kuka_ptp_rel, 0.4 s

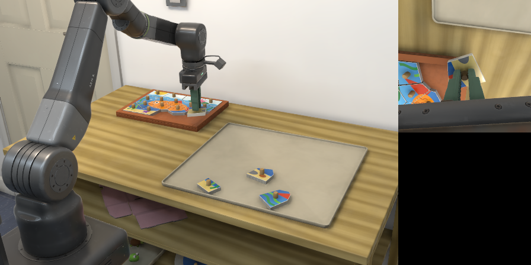R joints -5 49 63 0 68 81, 671 -12 87, 0 0 -100, -97 -24 0, 11. Torso joints 408. Base. Camera -525 -791 683, 76 49 -44, 52 -85 -5

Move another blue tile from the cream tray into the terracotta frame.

PTP_REL {A1 -8.20, A2 2.46, A3 -4.65, A4 -0.04, A5 2.33, A6 25.22}
GRIP(7.2)
